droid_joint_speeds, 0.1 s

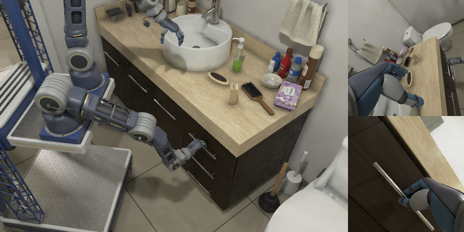R joints -4 112 13 55 -47 -70 1, 767 118 63, 54 54 -65, 46 46 76, 0, tips 13 36 103, 17 42 105, 3 39 104, -10 43 102. L joints 14 2 -18 127 47 26 -70, 580 290 569, 0 0 -100, -100 0 0, 68, tips 13 1 105, 18 -78 106, 3 -80 105, -11 -80 102. Torso joints 483. Camera 774 -931 1325, -10 70 -71, 99 15 0

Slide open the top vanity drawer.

[0.16, -0.10, -0.09, 0.44, -0.04, -0.28, -0.18, 1.00, -0.006, 0.001, 0.021, 0.000, 0.000, 0.000, 0.000, 0.000, 0.000, 0.003, -0.012, -0.011, -0.15, 0.48, 0.14, -0.34, 0.17, -0.22, 0.19, 0.24, 0.000, -0.134, 0.012, 0.000, 0.072, 0.011, 0.000, 0.076, 0.000, 0.000, 0.036, -0.001, 0.001]
